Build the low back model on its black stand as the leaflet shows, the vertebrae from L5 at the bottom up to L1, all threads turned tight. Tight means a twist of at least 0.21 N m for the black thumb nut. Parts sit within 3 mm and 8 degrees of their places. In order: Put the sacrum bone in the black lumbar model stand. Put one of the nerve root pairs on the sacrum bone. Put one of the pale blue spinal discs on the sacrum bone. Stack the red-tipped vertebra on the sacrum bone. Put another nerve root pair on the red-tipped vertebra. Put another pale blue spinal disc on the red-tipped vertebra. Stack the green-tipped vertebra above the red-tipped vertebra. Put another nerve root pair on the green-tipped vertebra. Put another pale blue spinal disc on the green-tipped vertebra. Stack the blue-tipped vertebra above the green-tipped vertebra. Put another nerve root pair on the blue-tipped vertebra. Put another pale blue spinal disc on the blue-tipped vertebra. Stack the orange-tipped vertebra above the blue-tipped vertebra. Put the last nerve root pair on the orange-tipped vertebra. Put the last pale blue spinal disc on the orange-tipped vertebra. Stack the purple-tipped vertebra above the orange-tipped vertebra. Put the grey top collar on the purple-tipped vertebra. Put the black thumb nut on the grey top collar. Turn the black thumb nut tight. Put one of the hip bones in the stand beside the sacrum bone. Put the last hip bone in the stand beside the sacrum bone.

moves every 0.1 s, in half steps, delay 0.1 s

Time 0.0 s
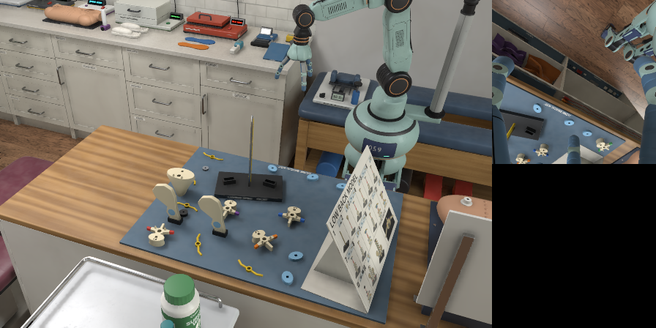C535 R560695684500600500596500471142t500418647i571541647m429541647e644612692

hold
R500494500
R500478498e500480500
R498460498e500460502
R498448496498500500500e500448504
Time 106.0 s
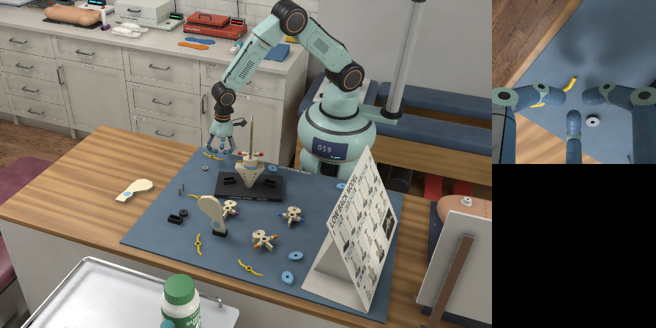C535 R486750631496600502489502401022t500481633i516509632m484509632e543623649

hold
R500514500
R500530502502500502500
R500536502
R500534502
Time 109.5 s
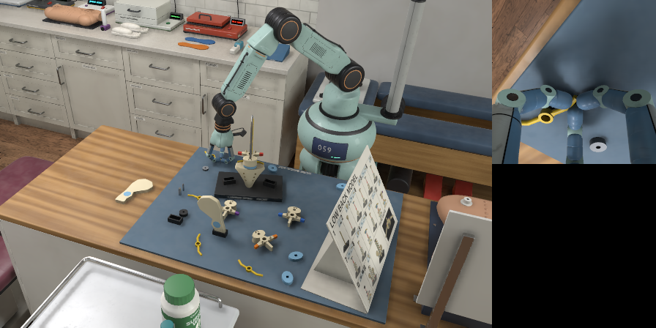C535 R485761631495600503489502401006t500489632i510507631m492506632e538629647

R500462500
R500446496500508500500
R498432482498534500500
R498422466496562500500i498496498m501496499
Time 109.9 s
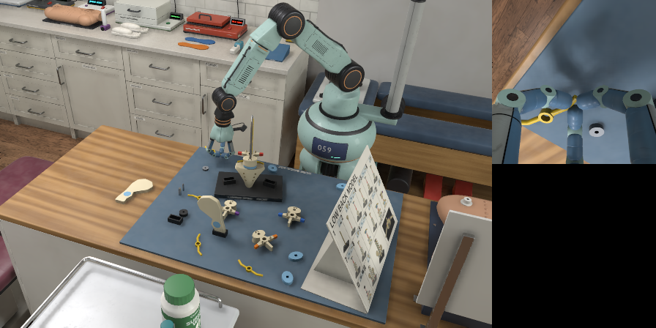C535 R485753631495600503486502401006t500489632i510507631m492506632e541624648

R501420456496578500500
R503420452496586498500
R507420454496588498500
R509418455496588498500
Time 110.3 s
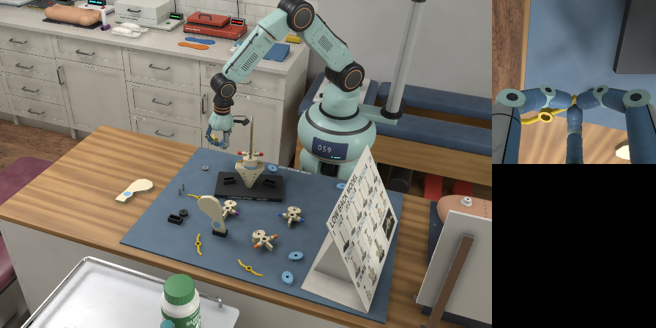C535 R486736622497600503437500422006t500488632i510506632m492506632e549618648

R513418455496588498500
R517418458496588498500
R520414460496588498500
R524414462498586496500
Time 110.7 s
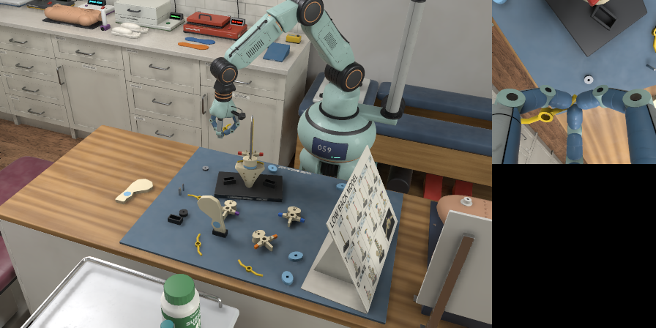C535 R488718613499600501402499478006t500488632i510506632m492506632e556613648

R528414465498586496500
R532412467500588496500
R538408468501590494500
R539410472501588494500
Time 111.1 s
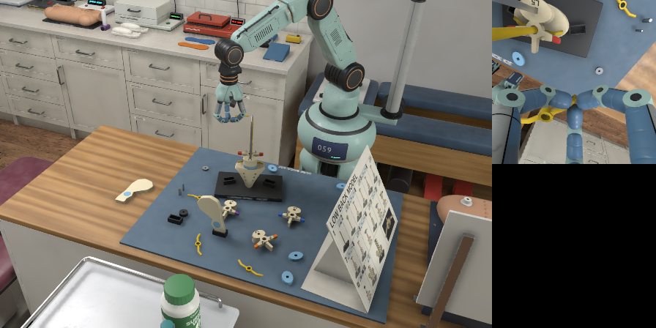C535 R494699605501600500409501542006t500488632i510506632m492506632e563608648

R541412474503586494500
R541422478503580494500
R532464485502558496500
R519500494502536498500
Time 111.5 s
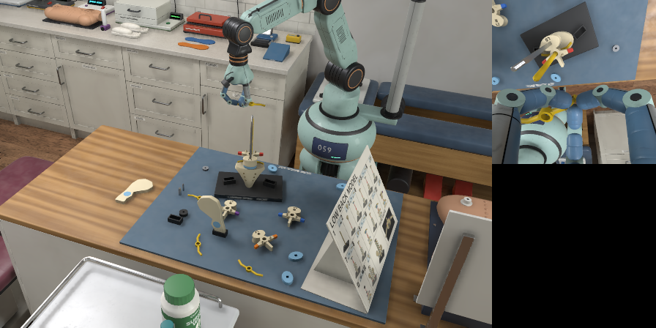C535 R503680599505600499452503588006t500488632i510506632m492506632e570604650

R506512497500516498500
R500506498500504498500
hold
hold
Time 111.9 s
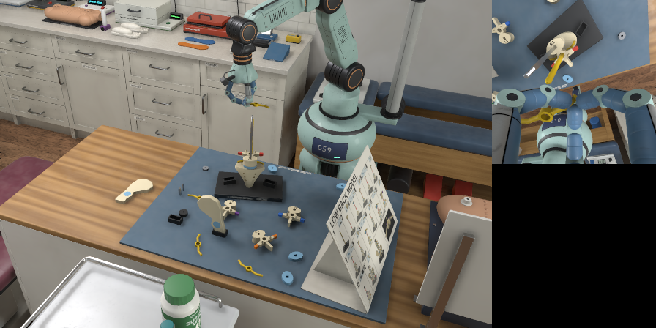C535 R506680598506600499467502594006t500488632i510506632m492506632e571603650

R496506485500506496500
R491514473499512494500
R490526477
R495534489500504498500
